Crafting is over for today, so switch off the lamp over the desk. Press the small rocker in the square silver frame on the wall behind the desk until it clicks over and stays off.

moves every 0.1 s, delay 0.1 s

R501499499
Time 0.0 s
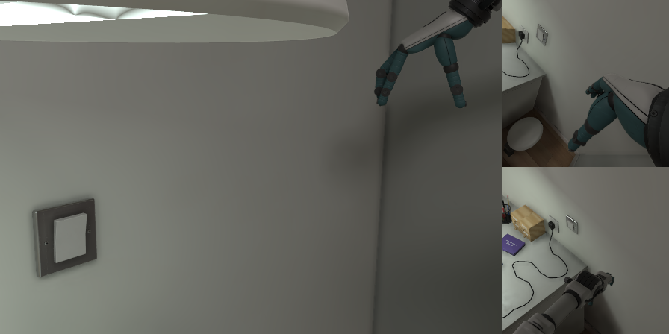C511 R567513463500600500406500535096t515488623i521606624m504606625r487607622e679447415

Rt507504501i500503499m500501500
Rt537527501i501509496m500509499r500504499
Rt558557487i503525486m500522495r499513495
Rt550582467i505530479m500539482r497528485
Rt510587453i505528478m500535479r496531480
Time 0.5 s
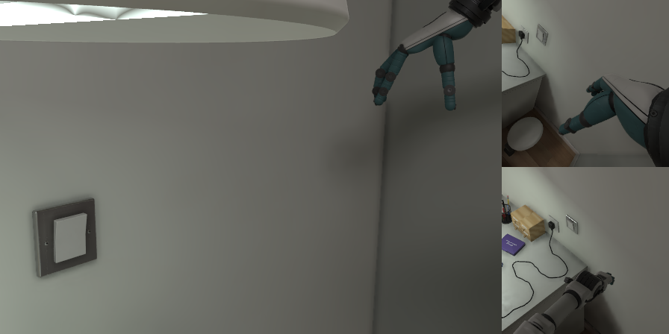C511 R567513463500600500407500535089t552512624i522615620m504617624r487612620e679447415

Rt485561464i503516485r496521484
Ri501505495
Rt489510495i500501499m501500501r499502498
Rt494498506i501490509m501475517r500489510
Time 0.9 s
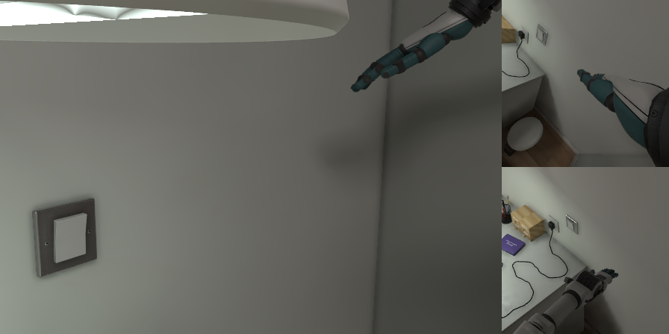C511 R567513463500600500407500536033t563599577i527642599m504651604r483642601e679447415

Rt491489513i502485513m501418516r504440521
Rt483483516i502473518m501394475r507401492
Rt477481514i502480512m501423445r507413449
Rt482488506i501486507m501470450r504458439
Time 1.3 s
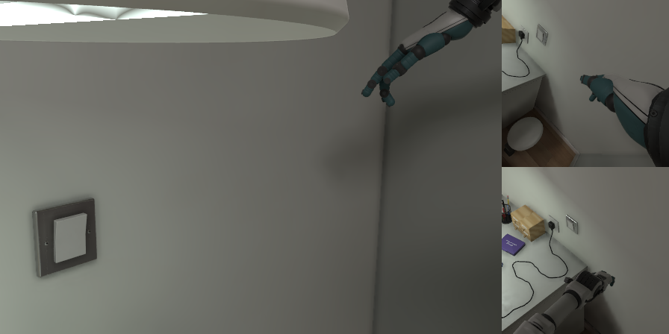C511 R567513463500600500407500535000t550591590i528625614m505569618r486580620e679447415

Rt491494501i500494503m500496479
Rm500500493
Rt500498500m500500494r500500497
R496502500501500501500t500498500
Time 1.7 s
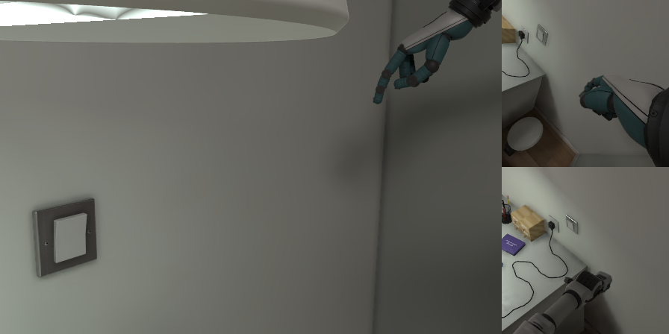C511 R567513463500600500407500535000t533580595i529611621m505540568r490538560e679447415

R489508504502500503500
R479517507502501506500
R471524509503501509500
R464529507504501510500
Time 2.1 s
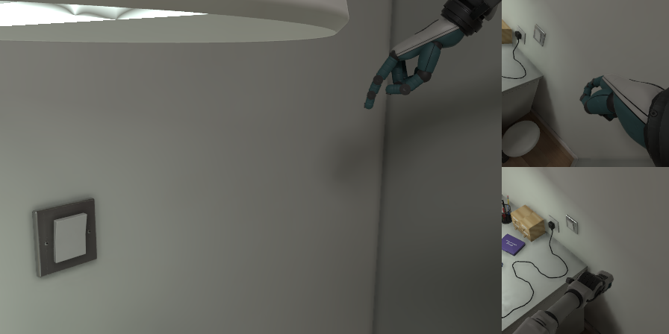C511 R562517465496600502407496536000t533578595i529610622m506540564r490537559e675445417

R459533502505501511500
R457534495505501512500
R456534488505501512500
R457530480505500512500
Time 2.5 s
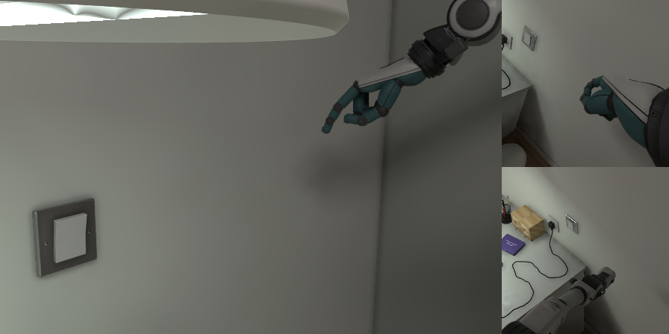C511 R545531467481598508409480537000t533578595i529610622m506540564r490537558e659441423

R458529473504500512500
R460526467504501513500
R462523463504501512500
R464521460505501512500
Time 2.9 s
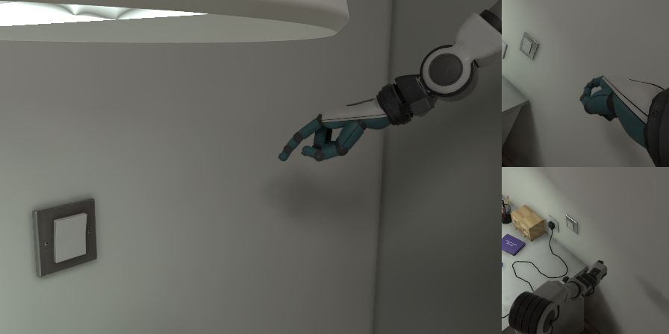C511 R527543458465593514414463536000t533578595i529610622m506540564r490537558e637440427

R464519457505501512500e440511514
R465516455504501512500
R466514455504501511500
R465512457504501511500
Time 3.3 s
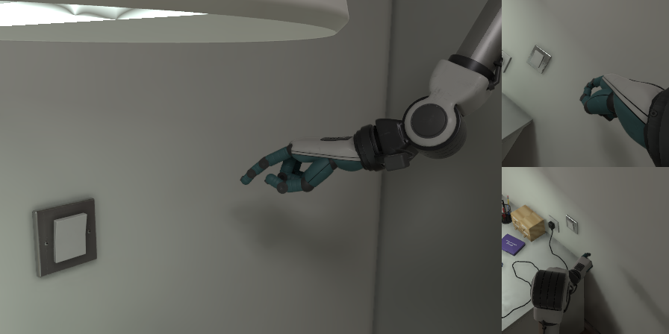C511 R511551441451585520422447534000t533578595i529610622m506540564r490537558e613444432

R464512456504501511500
R461511457505501512500
R460510459505500511500
R457510462504500511500
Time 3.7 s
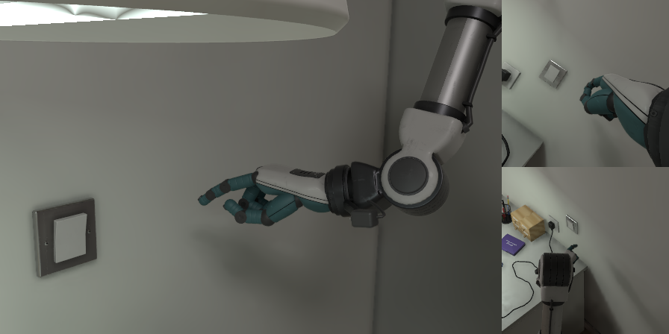C511 R495556423439575526432434532000t533578595i529610622m506540564r490537558e588454429

R455509467504501511500
R454509473504501511500
R455508480504500510500e462537489
R461506487503500509500
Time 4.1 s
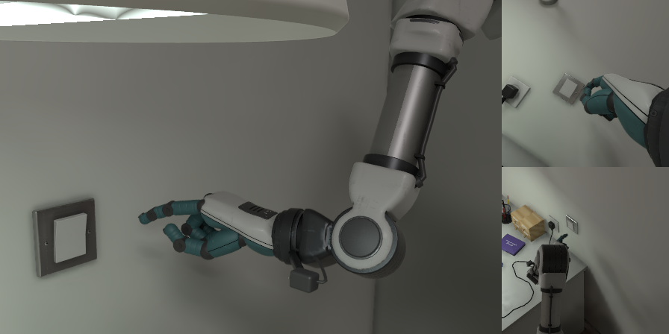C511 R476560409429564531443423529000t533578595i529610622m506540564r490537558e569469422

R468505493502500507500
R476503496501500505500
R483501498501500504500
R490500499
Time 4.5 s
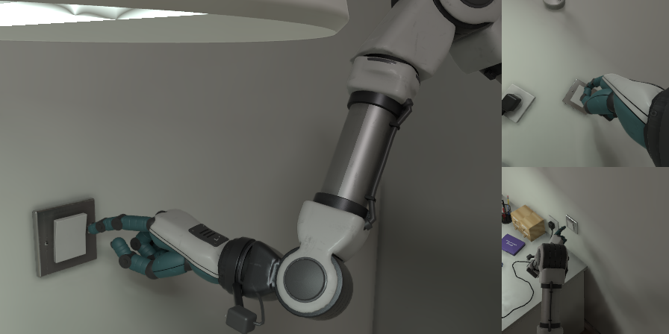C511 R462563406424556533451417526000t533578595i529610622m506540564r490537558e559480419

hold
hold
hold
hold
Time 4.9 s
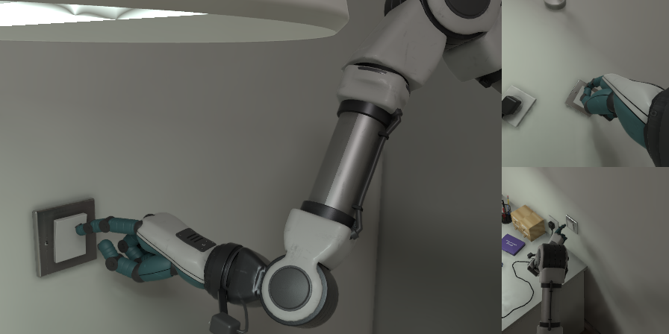C511 R459563405423554534453416526000t533578595i529610622m506540564r490537558e557482418

hold
R501497500
hold
R502497500
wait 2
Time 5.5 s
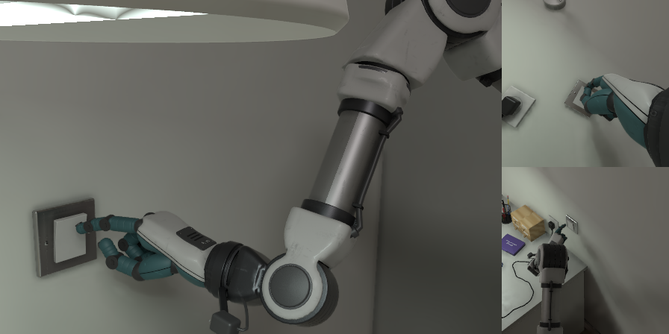C511 R459563405423554534453416526000t533578595i529610622m506540564r490537558e558482418

R500499500
R499500503
R497501506
R496500508
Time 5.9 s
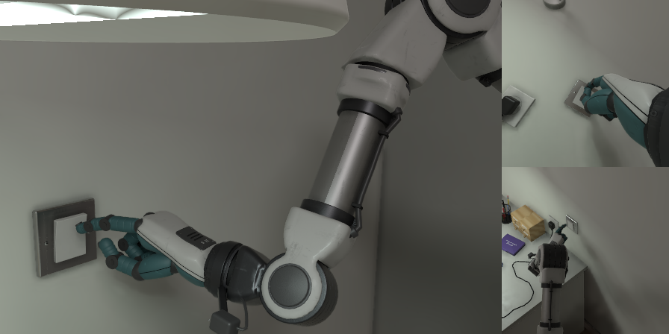C511 R459563406423554534453416526000t533578595i529610622m506540564r490537558e557482419

R495500508
R495500507
R495499506
R495498505
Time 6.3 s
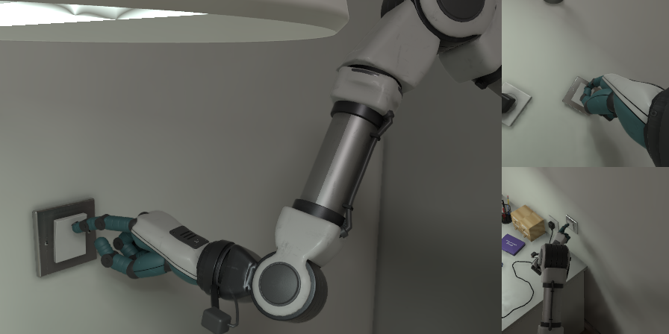C511 R456564409423554534452416526000t533578595i529610622m506540564r490537558e557483420

R496498504
R495499505
R495499505
R495499505
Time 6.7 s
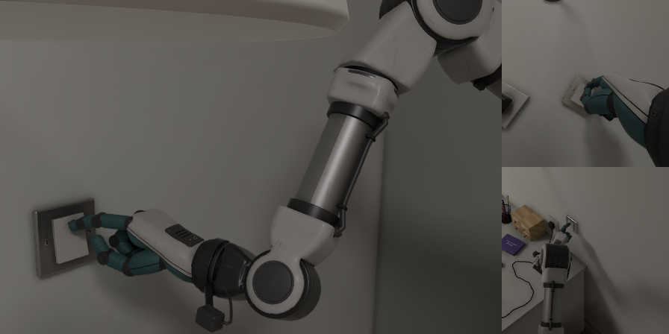C511 R455564411422553533453415525000t533578595i529609622m506540564r490537558e556483421

R494499505
R494500505i500503499
Ri500504498
hold
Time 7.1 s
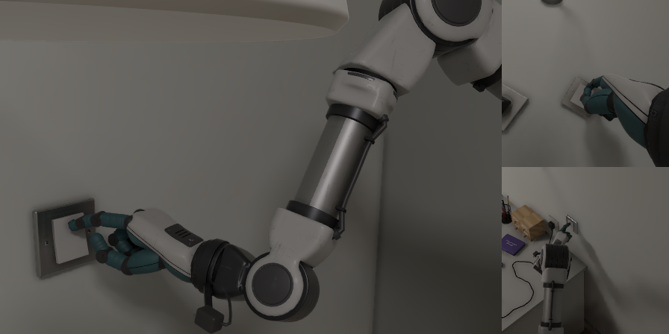C511 R454563411421551533455414524000t533578595i528607623m506540564r490537558e556484421

Ri501505498
R497501504i501504498
R502500500
R509500494i500504499
R520499484
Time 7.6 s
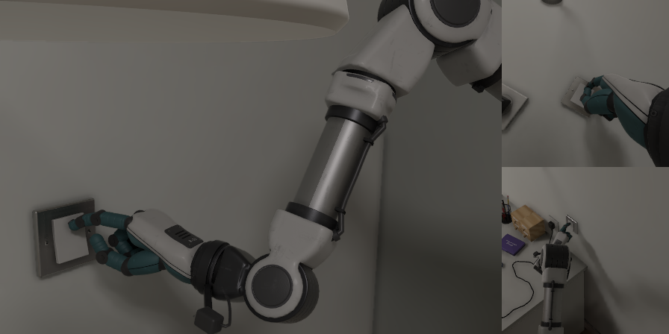C511 R454563411421551534455414524000t533578595i529608621m506540564r490537558e556484421

R529498477
R533498475i500499501
R531499477e506494490
R524499482e503497493
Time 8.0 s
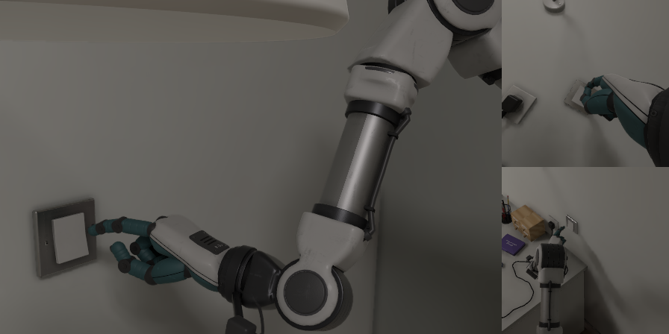C511 R465564403422554533453416526000t533578595i529611621m506540564r490537558e559481417

R517498487i500499500
R508498493
hold
hold
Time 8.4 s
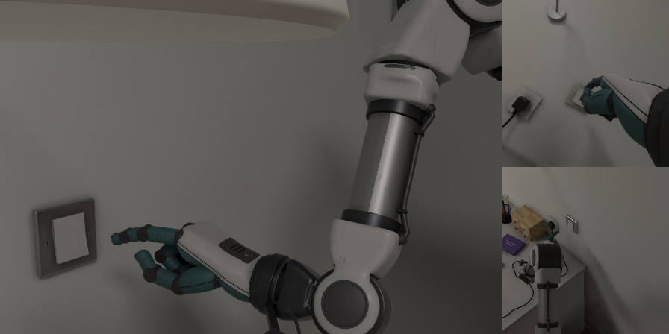C511 R472564398423554534453416526000t533578595i529610621m506540564r490537558e560479414

R501499500
hold
hold
hold
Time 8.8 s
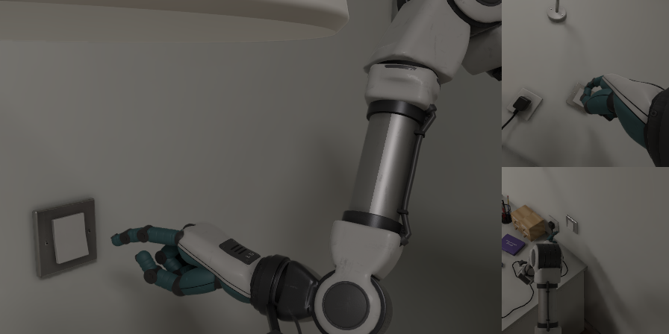C511 R472564398423554534453416526000t533578595i529610621m506540564r490537558e560479414

hold
hold
hold
hold
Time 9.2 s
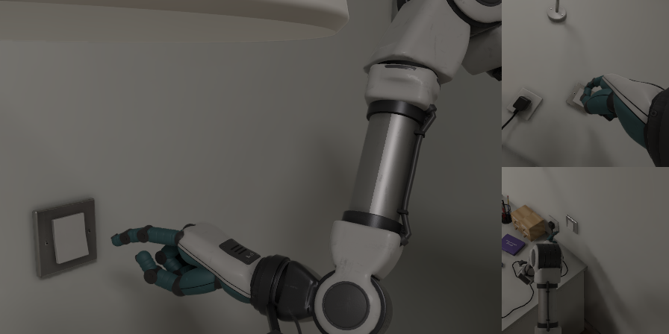C511 R472564398423554534453416526000t533578595i529610621m506540564r490537558e560479414

done
